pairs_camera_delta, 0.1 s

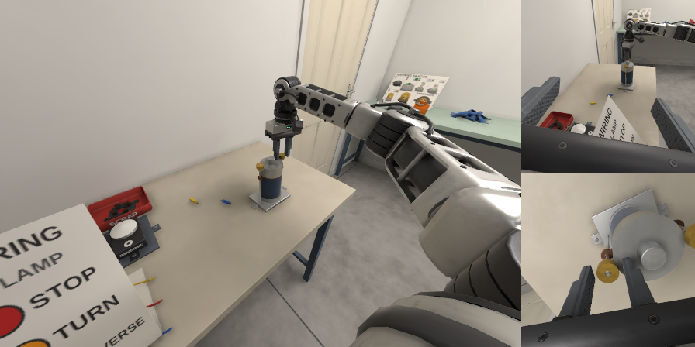R 74 -67 607, 0 81 59, -87 29 -41, 35. L -417 18 32, 54 -33 77, 77 57 -30, 110. Base. Head -29 36. Camera 477, 0 -81 -59

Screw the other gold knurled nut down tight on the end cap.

R: position x=+0 y=+0 z=+0 grip=-35 | base forward=+0 left=+0 turn_left=+0.0
